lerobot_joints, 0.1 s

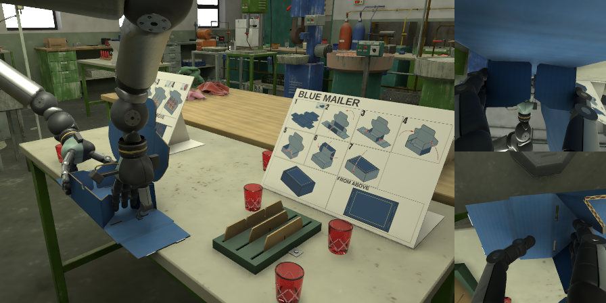R joints 84 33 -117 104 -62 -12 72, 454 -163 814, 0 0 -100, 5 100 0, 60, tips 0 -1 140, 23 77 146, 0 77 145, -23 77 145. L joints 59 50 -105 90 -15 32 -50, 464 86 826, -1 -88 -47, 100 -1 -1, 126, tips 0 82 142, 23 -73 145, 0 -77 145, -23 -80 143. Torso joints 792. Base. Camera 99 -822 1220, 65 68 -33, 72 -69 -1
{"right_j1.pos": 84.1, "right_j2.pos": 32.8, "right_j3.pos": -116.9, "right_j4.pos": 103.9, "right_j5.pos": -61.5, "right_j6.pos": -12.0, "right_j7.pos": 72.3, "right_grip.pos": 48, "right_thumb_x.pos": 0.0, "right_thumb_y.pos": -0.7, "right_thumb_z.pos": 140.0, "right_index_x.pos": 23.0, "right_index_y.pos": 76.7, "right_index_z.pos": 145.5, "right_middle_x.pos": 0.0, "right_middle_y.pos": 77.0, "right_middle_z.pos": 145.2, "right_ring_x.pos": -23.0, "right_ring_y.pos": 77.0, "right_ring_z.pos": 145.4, "left_j1.pos": 59.5, "left_j2.pos": 50.2, "left_j3.pos": -104.7, "left_j4.pos": 89.9, "left_j5.pos": -14.5, "left_j6.pos": 31.9, "left_j7.pos": -50.3, "left_grip.pos": 100, "left_thumb_x.pos": 0.0, "left_thumb_y.pos": 82.2, "left_thumb_z.pos": 141.6, "left_index_x.pos": 23.0, "left_index_y.pos": -72.6, "left_index_z.pos": 144.9, "left_middle_x.pos": 0.0, "left_middle_y.pos": -76.6, "left_middle_z.pos": 145.2, "left_ring_x.pos": -23.0, "left_ring_y.pos": -79.9, "left_ring_z.pos": 143.0, "t1.pos": 791.7, "forward.pos": 0.0, "left.pos": 0.0, "turn_left.pos": 0.0}

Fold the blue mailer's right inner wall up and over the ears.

{"right_j1.pos": 85.1, "right_j2.pos": 36.4, "right_j3.pos": -118.1, "right_j4.pos": 105.2, "right_j5.pos": -60.6, "right_j6.pos": -11.8, "right_j7.pos": 69.8, "right_grip.pos": 47, "right_thumb_x.pos": 0.0, "right_thumb_y.pos": -0.9, "right_thumb_z.pos": 140.0, "right_index_x.pos": 23.0, "right_index_y.pos": 78.4, "right_index_z.pos": 144.9, "right_middle_x.pos": 0.0, "right_middle_y.pos": 75.9, "right_middle_z.pos": 145.3, "right_ring_x.pos": -23.0, "right_ring_y.pos": 79.5, "right_ring_z.pos": 144.4, "left_j1.pos": 59.4, "left_j2.pos": 50.1, "left_j3.pos": -104.8, "left_j4.pos": 89.8, "left_j5.pos": -14.5, "left_j6.pos": 31.9, "left_j7.pos": -50.4, "left_grip.pos": 98, "left_thumb_x.pos": 0.0, "left_thumb_y.pos": 71.6, "left_thumb_z.pos": 146.6, "left_index_x.pos": 23.0, "left_index_y.pos": -59.6, "left_index_z.pos": 148.9, "left_middle_x.pos": 0.0, "left_middle_y.pos": -71.8, "left_middle_z.pos": 146.9, "left_ring_x.pos": -23.0, "left_ring_y.pos": -75.1, "left_ring_z.pos": 144.7, "t1.pos": 791.1, "forward.pos": -0.1, "left.pos": 0.1, "turn_left.pos": 0.0}
